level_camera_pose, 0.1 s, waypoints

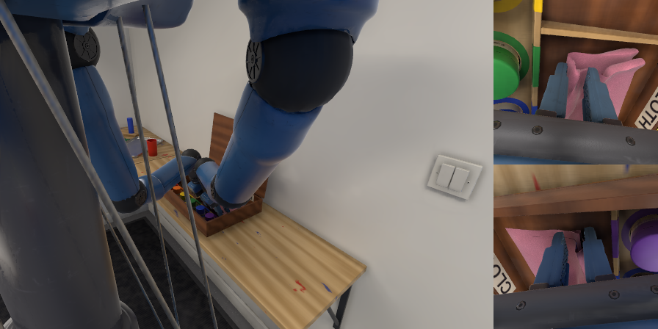R -62 593 874, 27 94 22, -71 35 -61, 22. L -128 593 951, 27 94 23, 71 -35 61, 22. Base. Camera 627, 2 40 91, 100 -5 0
R484648468527594522429535439022 L468648488527594523571465561022 B500500500

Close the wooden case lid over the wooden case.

R486636465527594523429535439022 L469634489526594523571465561026
